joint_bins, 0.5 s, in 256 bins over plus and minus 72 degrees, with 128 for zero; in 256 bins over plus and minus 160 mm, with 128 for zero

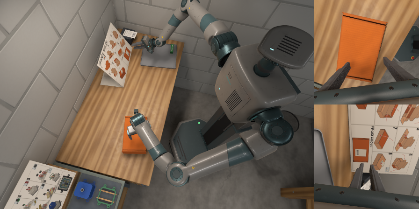R joints -8 82 -51 86 -41 -38 61, 442 -806 111, 72 -47 -50, 42 -28 86, 21. L joints 65 8 -89 82 65 -84 -12, 581 -46 130, 0 0 -100, -100 -6 0, 112. Torso joints 927. Base. Camera 614 304 1329, -15 -40 -90, -96 28 4

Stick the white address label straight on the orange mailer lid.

128 122 122 88 72 138 192 42 129 128 129 129 129 127 128 214 127 128 128 128
